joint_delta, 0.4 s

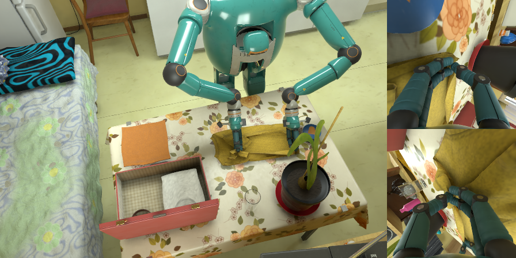R joints 82 46 -110 113 -164 70 134, 495 -154 42, 72 -4 -70, -66 27 -70, 0, tips 0 -5 145, 12 3 147, -12 2 146. L joints 65 40 -86 101 10 -67 -83, 539 98 29, 75 -4 -66, 66 -3 75, 0, tips 0 7 146, 12 -5 146, -12 -3 146. Torso joints 486. Base. Camera 1165 -416 1290, -55 6 -84, 18 98 -5

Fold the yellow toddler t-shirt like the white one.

R507507504516525500490500t500527482i500477487m500480487 L498505500516497490503500t500469480i500523487m500523487 B500500500
